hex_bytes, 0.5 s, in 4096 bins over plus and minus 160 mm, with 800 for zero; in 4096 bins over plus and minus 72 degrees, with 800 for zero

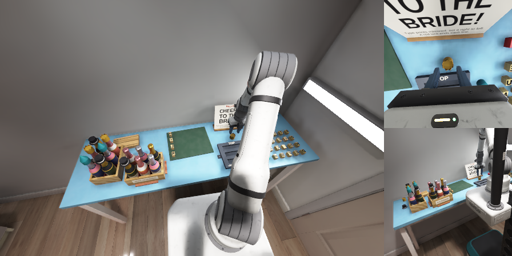R 276 696 582, 0 100 0, 99 0 14, 42. Base. Head -8 49. Camera 765, 0 75 66, 100 0 0

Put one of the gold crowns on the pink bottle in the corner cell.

80B80492E8008008009EC800800800800800
